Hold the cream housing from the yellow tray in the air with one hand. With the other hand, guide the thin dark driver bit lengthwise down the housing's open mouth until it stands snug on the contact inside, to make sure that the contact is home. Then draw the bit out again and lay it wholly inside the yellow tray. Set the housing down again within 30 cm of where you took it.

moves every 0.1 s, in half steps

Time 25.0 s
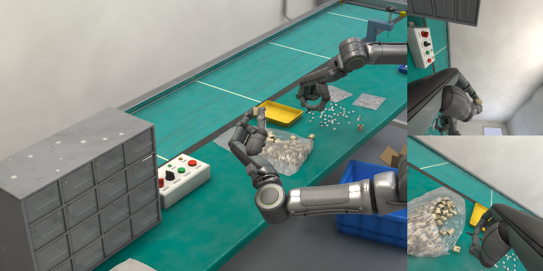C530 R581737701495600492428502569000t521548628i523564630m508553577r488550569l474549562e689687697 L529683593532436569574472439001t519457648i520432649m508446574r488448566l474450560e611686521

R468412438458492520500
R465424433455492523500t502515491i503484490m500500499 Lm500501500
R465434433452492525500
R465442433452492525500t502517490i503483488r500501499l500501499
R464446433452492525500
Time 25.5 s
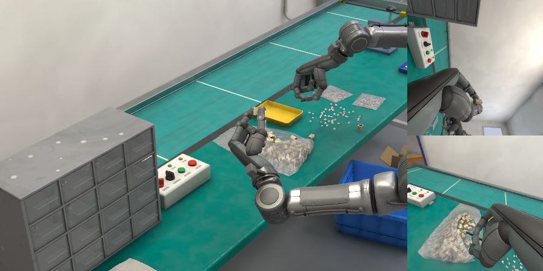C530 R573723687481590462423511563000t521548628i523564630m508553577r488551568l474549562e689678708 L529683593532436569574472439000t519457648i519432649m508446574r488448566l474450560e611686521

R464448433452492525500t503518489i504482487m500501499r500501498
R461450434451492526500
R461450434451494526500
R461452434451494526500
R462452432451494526500
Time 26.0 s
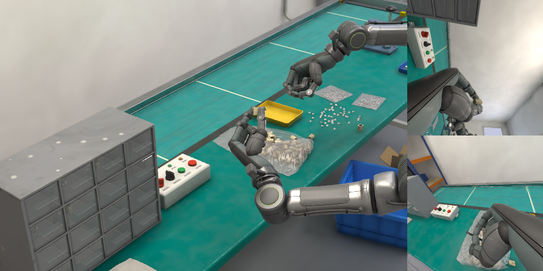C530 R565713672471569434418517554000t521548628i522564630m508554576r488551567l474550561e688676710 L529683593532436569574472439000t519457648i519432649m508446574r488448566l474450560e611686521

R462454432453494527500
R462452432453494527500
R462454432454494525500
R462454432454492525500
R460454431454492525500
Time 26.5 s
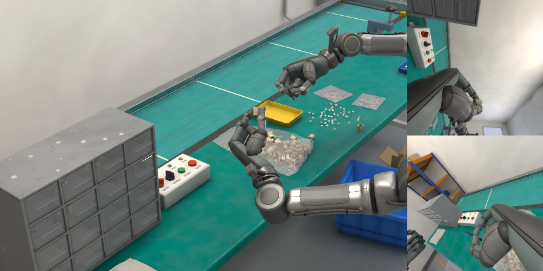C530 R557703657466539415412519544000t521548628i522564630m508554576r488551567l474550561e685683704 L529683593532436569574472439000t519457648i519432649m508446574r488448566l474450560e611686521

R460454431454492525500
R461456429454494525500
R461456429454494525500
R461456427454494525500
R459456427454494525500
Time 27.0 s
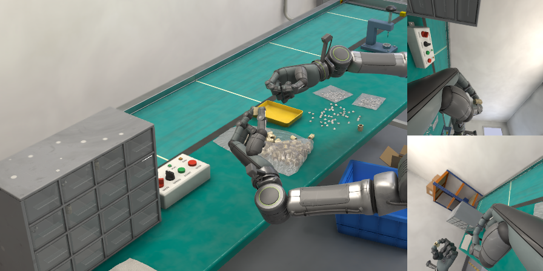C530 R549693643466504406407516534000t521548628i522564630m508554576r488551567l474550561e678693690 L529683593532436569574472439000t519457648i519432649m508446574r488448566l474450560e611686521

R459456427454494525500
R459454427455492523500
R460454425455492523500
R458454424455492523500
R459456422454494525500
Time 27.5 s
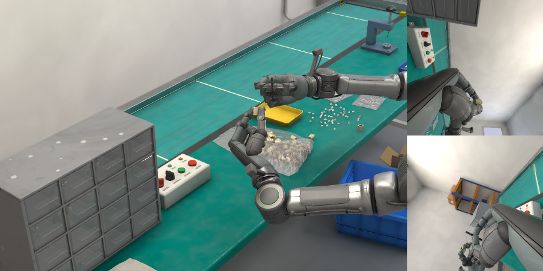C530 R541683628474469409404510525000t521548628i522564630m508554576r488551567l474550561e666701672 L529683593532436569574472439000t519457648i519432649m508446574r488448566l474450560e611686521

R457454422454494525500
R458454420454494525500
R458452413455492523500
R460454403462494520500
R463456394470496516500
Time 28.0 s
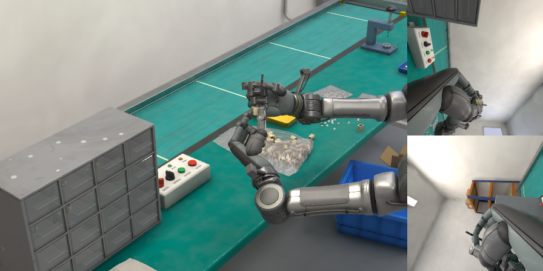C530 R532673612485439422402501519000t521548628i522564630m508554576r488551567l474550561e652705650 L529683593532436569574472439000t519457648i519432649m508446574r488448566l474450560e611686521

R471464401481498510500
R482474418
R492484448
hold
hold
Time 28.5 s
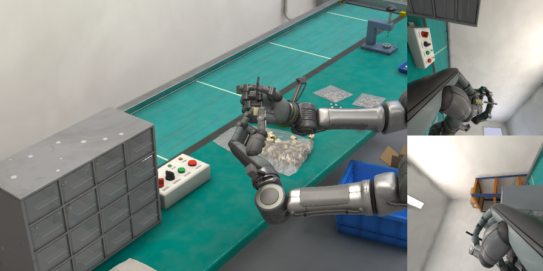C530 R529668599487434426402499518000t521548628i522564630m508554576r488551567l474550561e646705636 L529683593532436569574472439000t519457648i519432649m508446574r488448566l474450560e611686521

hold
hold
hold
R501504496503498497500i504481486m500500499l500500499
R502510494505496493500
R502514490505496491500
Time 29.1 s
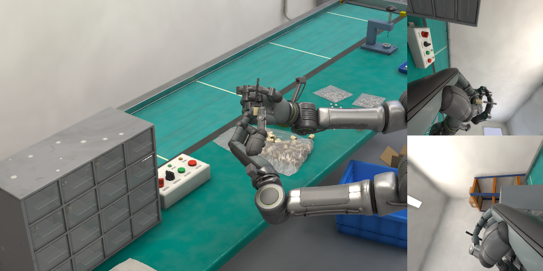C530 R529669599487435425401500517000t521548628i523564630m508554575r488551567l474550560e646705636 L529683593532436569574472439000t519457648i519432649m508446574r488448566l474450560e611686521

R502514490505496493500
R502514488
R501516487
R501516487
R501516487
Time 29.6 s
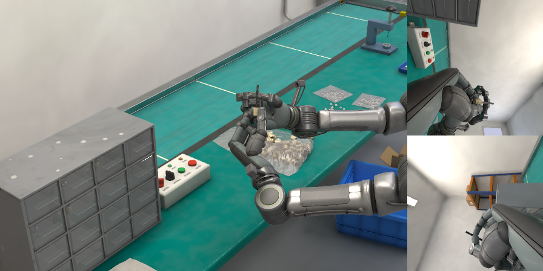C530 R529673596487437424401502515000t521548628i523564630m508554575r488551567l473550560e647705636 L529683593532436569574472439000t518457648i519432649m508446574r488448566l474450560e611686521

R501516487
R502516488
R501512492
R502506494
Rt502517490
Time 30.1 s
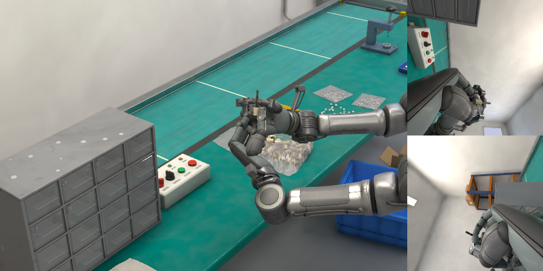C530 R529676595487437424401502515000t521548628i523564630m508554575r488551567l473550560e646705634 L529683593532436569574472439000t518457648i519432649m508446574r488448566l474450560e611686521

hold
hold
R501502496
R502506494
R503506493
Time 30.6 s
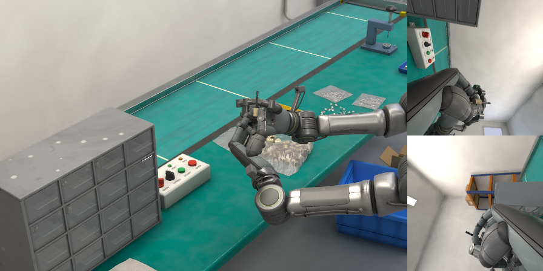C530 R529676595487437424401502515000t521548628i523564630m508554575r488551567l473550560e646705634 L529683593532436569574472439000t518457648i519432649m508446574r488448566l474450560e611686521

R502506494 Lt501481494i503520492m500500501r500500501
Lt502478492i504523490
Lt503474490i505526488
Lt504471488i505529486
Lt504468486i505532484
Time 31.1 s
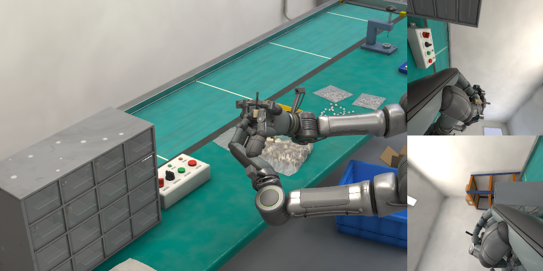C530 R529677594487437424401502515000t521548628i523564630m508554575r488551567l473550560e646705634 L529683593532436570574471439000t517457648i520433649m508446575r488448567l474450560e611686521

R502494501 Lt505467485i506533483
R504484506 Lt505467486
R506474513
R506466517 Lt505470488i505530486r499500499
R506462519 Lt504477492i504523490m500500499
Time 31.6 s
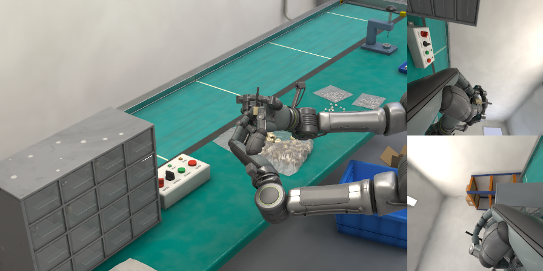C530 R529673596486437424401503515000t521548628i523564630m508554575r488551567l473550560e647705635 L529682593533436569574472439000t518457648i520432649m508446575r488448566l474450560e611686521

R506460519 Lt503478492
R506462519 Lt503480493i500522491
R504462519 Lt507484495i494518492
R503468514 Lt511484495
Lt511482494i500519492
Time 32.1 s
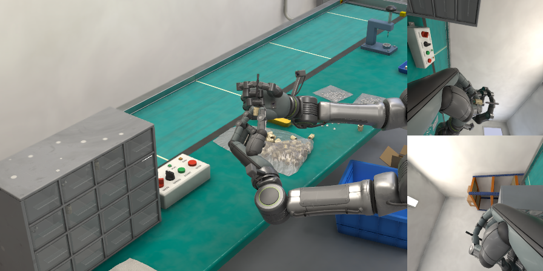C530 R529666600487437423401502515000t521548628i523564630m508554575r488551567l473550560e647705639 L529683593532436569574472439000t519458648i521433649m508446574r488448566l474450560e611686521

hold
R504496501 Lt502484494i501515494
Lt499484495m500500501
hold
hold
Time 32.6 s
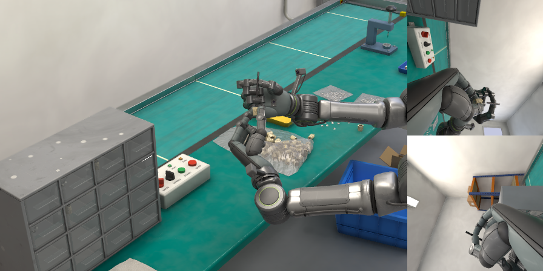C530 R530666601486437424401503515000t521548628i523564630m508554575r488551567l473550560e647705639 L529683593532436569574472439000t522457648i519432649m508447574r488448566l474450560e611686521

hold
R506510519t502514492i504483487 Lt498487496i502514495
R511522545t501512494i503484489 Lt498489497i502512496
R517538579507500498500t501511495i503486490 Lt498490497i502511496
R521548602517502496500t501510495
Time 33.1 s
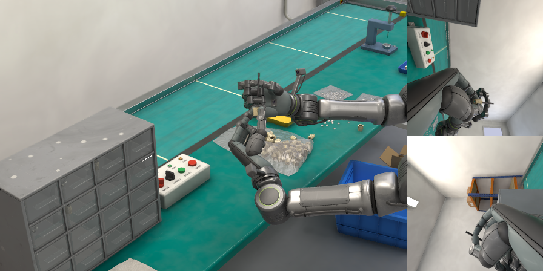C530 R531670608486438422401503515000t521548628i522564630m508554575r488551567l473550560e648705644 L529683593532436569574472439001t519458648i519432649m508447575r488448566l474450560e611686521

R523554618529502492500t501509496i503487491 Lt500490497i501510497
R524554623537504486500 Lt500491497
R523550618542504484500i503488491 Li501509497
R524546612545504483500t501508496 Lt500492498
R521542607547504484500
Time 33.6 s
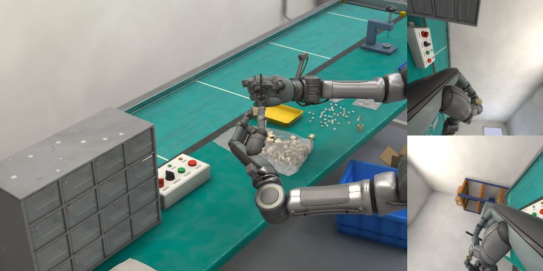C530 R534682632480463410402507519000t521548628i522564630m508554575r488551567l473550560e655701670 L529683593532436569574472439001t519458648i519432649m508447575r488448566l474450560e611686521

R522542605547504484500t501508497
R520542604547504484500
R521542602547506484500i503489492
R519540601547506484500
R520540600549504484500
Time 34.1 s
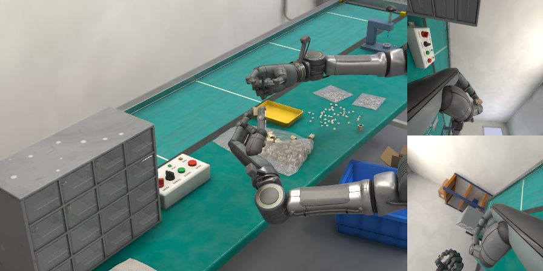C530 R538692653474496403404511525000t521548628i522564630m508554575r488551567l473550560e662691692 L529683593532436569574472439001t519458649i519432649m508447575r488448566l474450560e611686521

R519540601549504484500
R520542600547504484500
R520540600547506484500
R518540599547504484500
R518542599549504484500
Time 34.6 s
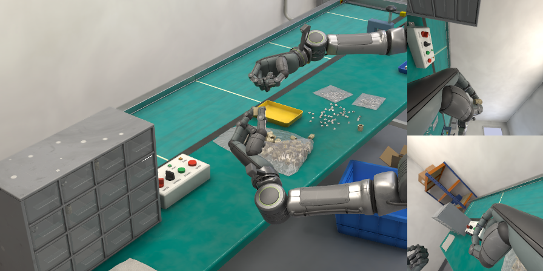C530 R541703674473531409406512532000t521548628i522564630m508554575r488551567l473550560e665680707 L529683593532436569574472439001t519458649i519432649m508447575r488448566l474450560e611686521

R518542599549504484500
R519544597549506482500
R519542597548506482500
R519542595548506482500
R517542596547504484500
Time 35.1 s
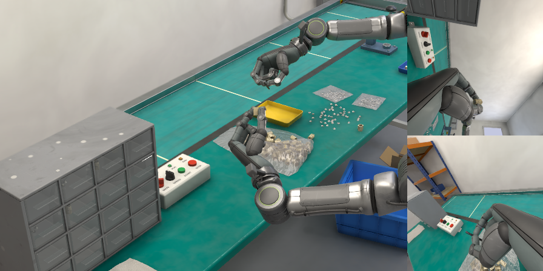C530 R544714694476561425408511539000t521548628i522564630m508554575r488551567l473550560e666671716 L529683593532436569574472439001t519458649i519432649m508447575r488448566l474450560e611686521

R518544594549504484500
R515544596549504484500
R516544594549504484500
R516544594549504484500
R518544594549506482500
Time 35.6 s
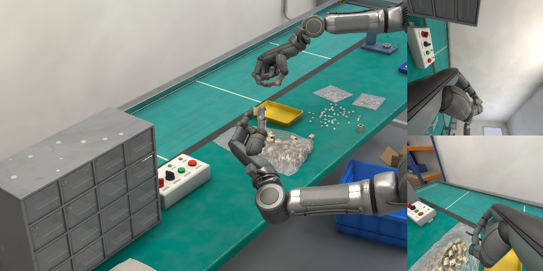C530 R547725715482585450410507544000t521548628i522564630m508554575r488551567l473550560e665667719 L529683593532436569574472439001t519458649i519432649m508447575r488448566l474450560e611686521

R518546593549506482500
R518548593549506482500 Lt499492497l501501501
R515554589547504484500
R512574580542504486500
R511596566535504488500
